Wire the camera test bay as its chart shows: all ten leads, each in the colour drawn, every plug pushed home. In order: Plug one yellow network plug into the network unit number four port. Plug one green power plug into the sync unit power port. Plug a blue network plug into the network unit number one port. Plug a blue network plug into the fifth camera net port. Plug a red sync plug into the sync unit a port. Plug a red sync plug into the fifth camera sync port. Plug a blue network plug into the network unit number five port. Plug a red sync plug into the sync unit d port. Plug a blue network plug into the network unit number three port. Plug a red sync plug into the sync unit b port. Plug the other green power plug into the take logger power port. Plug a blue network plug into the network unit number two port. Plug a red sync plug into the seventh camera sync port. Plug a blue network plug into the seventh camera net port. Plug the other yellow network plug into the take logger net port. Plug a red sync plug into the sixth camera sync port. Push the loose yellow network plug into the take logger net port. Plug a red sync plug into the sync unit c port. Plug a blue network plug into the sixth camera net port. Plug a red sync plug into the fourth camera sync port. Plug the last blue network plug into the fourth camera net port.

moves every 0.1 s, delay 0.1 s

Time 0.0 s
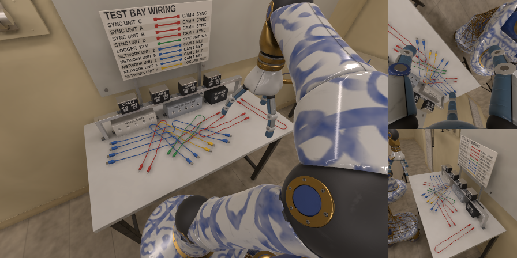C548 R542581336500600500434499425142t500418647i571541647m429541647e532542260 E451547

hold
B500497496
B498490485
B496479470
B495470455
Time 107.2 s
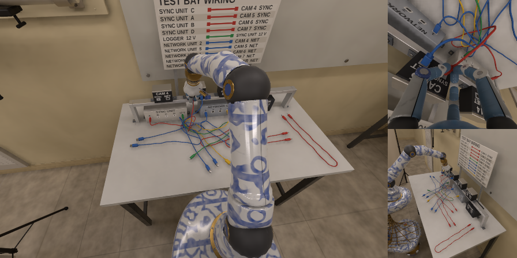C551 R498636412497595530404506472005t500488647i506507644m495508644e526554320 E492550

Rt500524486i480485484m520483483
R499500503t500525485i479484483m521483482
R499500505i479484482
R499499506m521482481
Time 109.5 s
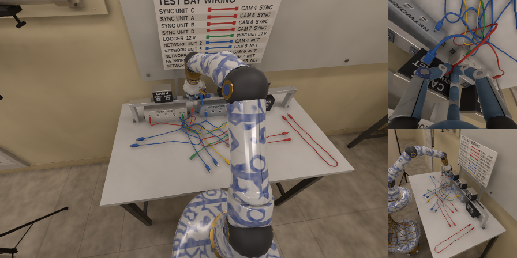C551 R498636414497595531404506472006t500488646i506508644m494509644e526555321 E492550

Rt500490500i513504503m488503502
Rt500490501i513503504m489503503
Rt500496501i509502502m492501502
Ri504500501m492500502
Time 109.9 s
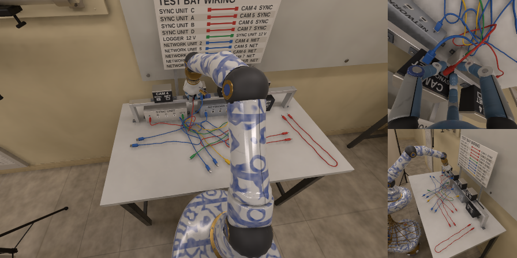C551 R498636413497595531404506471025t500477647i518511647m487511645e526555321 E492550

Rt500501500i502500500m491500502
R500499500t500501500m491500502
R501498497m490500502
R502490489i500499500m490500502
R503481479t500498500i502501500m489501502
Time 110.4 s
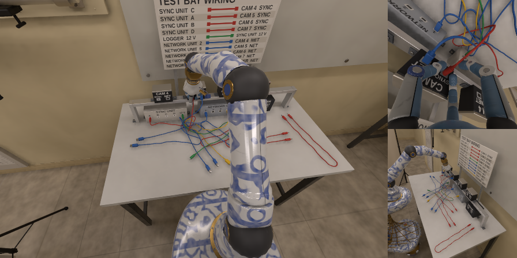C551 R498636412497595531404506471028t500478647i520511647m481511647e527553319 E492550

R502477468499499500500m497502500
R501480461497496499500i501501500m502501499
R496486454495492499500m504501499
R491492448493488499500
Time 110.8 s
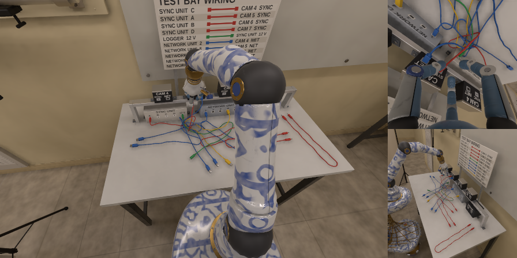C551 R499628401497595530405506469034t500476647i521512647m476512647e528546309 E492550

R484500445491482498500m502500500
R477507444489477496500
R471511447489474495500
R466514450489471495500
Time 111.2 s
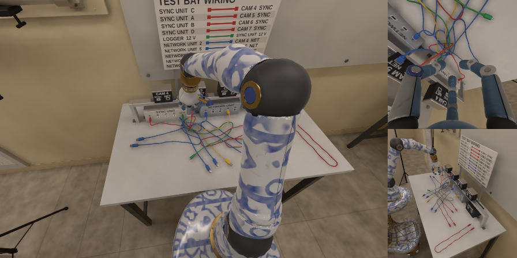C551 R491628376494598516418504443032t500476647i521512647m479512647e528539297 E492550

R463516457490469495500
R460518465492468495500
R458520474495467496500
R457521482498467497500
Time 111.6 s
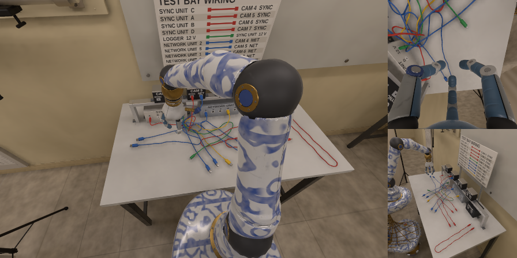C551 R475635359497600503451501413032t500476647i521512647m479512647e523542301 E492550

R456522493500467500500
R455523502500467503500
R455524513501468506500
R455523522501469508500
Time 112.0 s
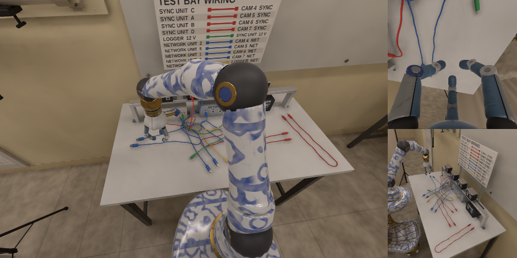C551 R456645357497600500497500400032t500476647i521512647m479512647e516551314 E492550

R457523530501472509500
R460523536501474509500
R465524538500478509500
R471524535500483508500
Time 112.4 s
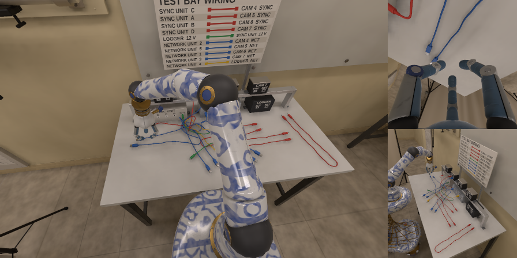C551 R439654370486599497536502407032t500476647i521512647m479512647e509569330 E492550

R479524526500489506500
R485522517500493504500
R492518509
R496513504
